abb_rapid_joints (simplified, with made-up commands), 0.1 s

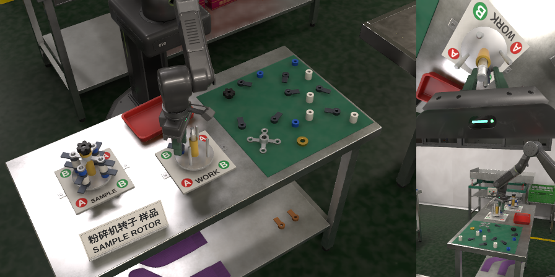R joints 19 59 70 0 52 118, 600 -253 770, 0 0 -100, 69 -73 0, 35. Torso joints 413. Base. Camera 1450 -664 1802, -59 35 -73, 54 84 -3
MoveAbsJ [18.8,58.8,69.8,0.0,51.6,117.6], v10, fine, tool0;
g_MoveTo 35.4;
Set_torso [412.6];
Set_base [0.0,0.0,0.0];

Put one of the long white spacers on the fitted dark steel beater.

MoveAbsJ [18.8,58.3,69.7,0.0,52.1,117.6], v20, fine, tool0;
